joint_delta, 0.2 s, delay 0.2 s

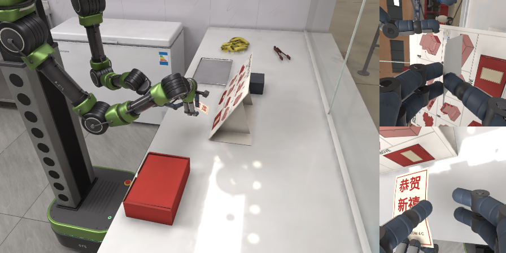R joints -5 26 98 59 -92 121, 626 -32 986, 15 37 -92, -11 -92 -39, 22, tips 0 -20 146, 12 19 146, -12 19 146. L joints -36 -7 121 -27 -74 34, 561 38 973, 100 1 -4, -4 0 -100, 0, tips 0 9 146, 12 -7 147, -12 -4 147. Torso joints 586. Base. Camera 842 -1047 1661, -19 78 -60, 97 22 -1

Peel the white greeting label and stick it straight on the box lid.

R495509482503505507501t500500500i500500500m500500500 L475514490492486517500t500496498i500502499m500503498 B500500500
